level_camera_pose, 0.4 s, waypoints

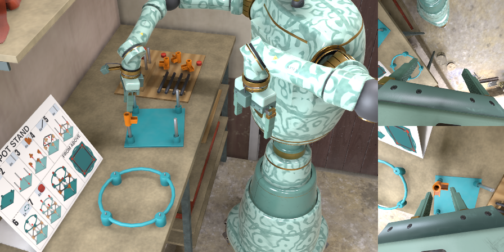R -250 1048 1322, -17 98 -6, -28 1 96, 44. L 141 848 978, 0 100 0, 57 0 -82, 110. Base. Camera 1228, -2 66 75, 100 4 0
R437762580483598494472501596044 L535712494500600500557500418110 B500500500

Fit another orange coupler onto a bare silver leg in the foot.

R455769617488599498504503600044 L535712495
